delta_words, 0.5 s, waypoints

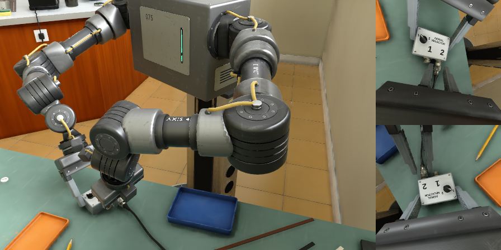R -234 576 598, 40 82 -40, -70 0 -71, 80. L -168 559 564, -15 90 41, 69 -20 70, 25. Base. Camera 1397, 0 53 85, 100 0 0

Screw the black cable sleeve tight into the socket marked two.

R left 1 down 4 near 1 tipaway 0 close 15 L right 2 down 18 tipaway 3 tipright 3 B501500499
